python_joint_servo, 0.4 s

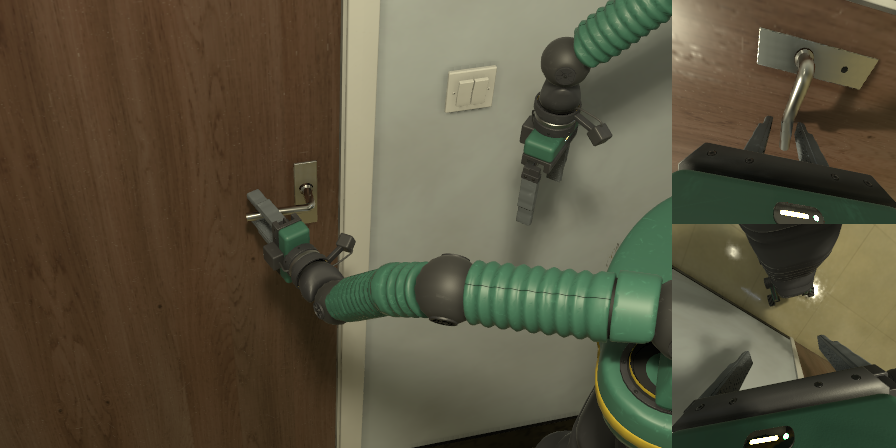R joints -6 11 12 129 -4 40 21, 367 -100 1138, 0 0 -100, 0 100 0, 110. L joints 13 98 30 51 128 49 -87, 811 73 1022, 90 -43 0, 0 0 -100, 39. Torso joints 815. Camera 7 1131 2286, 37 -61 -70, -85 -52 1
right.servo_j([-0.105, 0.190, 0.217, 2.254, -0.065, 0.704, 0.368])
right.gripper.move(0.110)
left.servo_j([0.226, 1.712, 0.526, 0.883, 2.227, 0.853, -1.526])
left.gripper.move(0.039)
torso.move(0.815)

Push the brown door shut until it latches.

right.servo_j([-0.106, 0.189, 0.218, 2.254, -0.065, 0.703, 0.370])
left.servo_j([0.331, 1.632, 0.520, 1.150, 2.258, 0.964, -1.656])
left.gripper.move(0.086)
